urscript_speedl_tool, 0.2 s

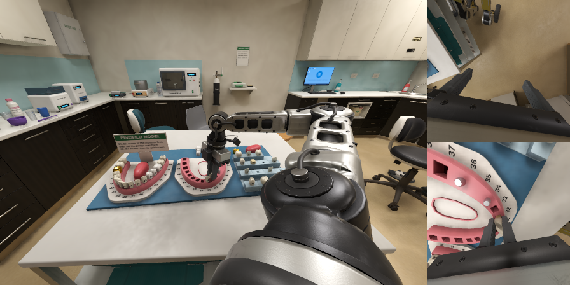R -7 364 425, -12 99 -7, 61 2 -80, 15. L -444 47 -166, 0 100 0, -53 0 -85, 110. Base. Head -58 28. Camera 1287, 0 47 88, 100 0 0

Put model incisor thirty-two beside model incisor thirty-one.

speedl(in_tool([0.003, 0.000, 0.030, 0.00, 0.00, 0.00]), a=5) # right
rq_move(254) # right
speedl(in_tool([0.000, 0.000, 0.000, 0.00, 0.00, 0.00]), a=5) # left
rq_move(0) # left
set_base([0.000, 0.000, 0.00])
set_head([0.00, 0.00])
